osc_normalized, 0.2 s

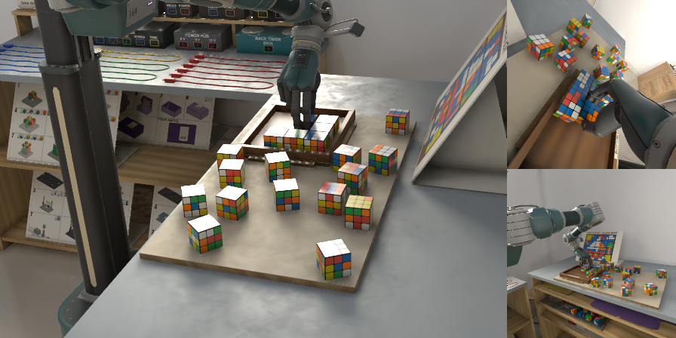R 517 -55 65, 1 -1 -100, 2 -100 1, 38, tips 14 20 124, 23 72 125, 6 73 125, -10 43 56, -22 41 51. Base. Camera 942 -1360 657, -35 82 -46, 93 36 -6

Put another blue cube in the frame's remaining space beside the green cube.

[0.003, -0.001, -0.013, 0.000, 0.000, 0.000, 0.50, -0.005, -0.060, 0.009, 0.004, 0.037, 0.007, 0.001, 0.029, 0.008, 0.000, 0.000, 0.000, 0.000, 0.000, 0.000, 0.000, 0.000, 0.000]
